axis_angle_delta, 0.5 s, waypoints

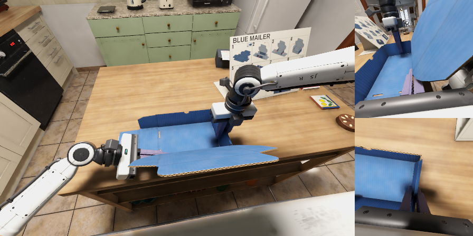R 405 -226 886, 0 1 -100, -3 -100 -1, 14. L 340 -16 893, -1 -90 -43, -100 1 -1, 2. Base. Head -9 52. Camera 144 -12 1360, 62 -9 -78, -15 -99 0

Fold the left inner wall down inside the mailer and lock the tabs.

right position: -0.1 -0.2 -0.5; rotation: -0.70 0.11 -0.71 0.9; gripper: 0.4
left position: 0.1 0.3 -0.2; rotation: -0.19 0.59 0.78 1.1; gripper: 0.0
base: 0.0 0.0 0.0
head: 0.0 -0.1
